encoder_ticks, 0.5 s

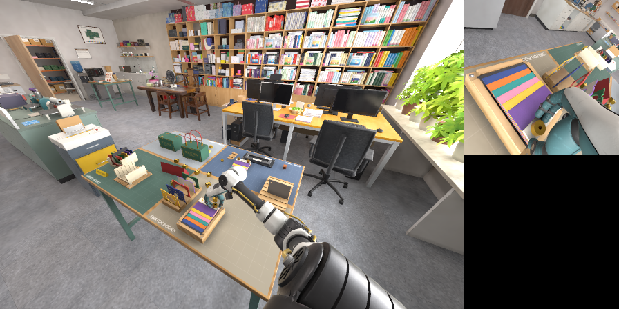R joints 14 38 93 59 -75 -35, 481 -385 77, 0 -1 -100, 80 60 0, 33, tips 15 23 124, 23 71 125, 6 71 125, -10 41 66, -21 39 59. Torso joints 428. Base. Head -46 32. Camera 54 -70 712, 59 -60 -54, -72 -70 0
2202,2486,3105,2721,1196,1650,33,15,23,124,23,71,125,6,71,125,-10,41,66,-21,39,59,428,0,0,2048,1527,2416

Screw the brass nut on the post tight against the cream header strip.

2473,2398,2757,2758,832,1003,33,15,23,124,23,71,125,6,71,125,-10,40,66,-21,39,59,428,0,0,2048,1529,2416
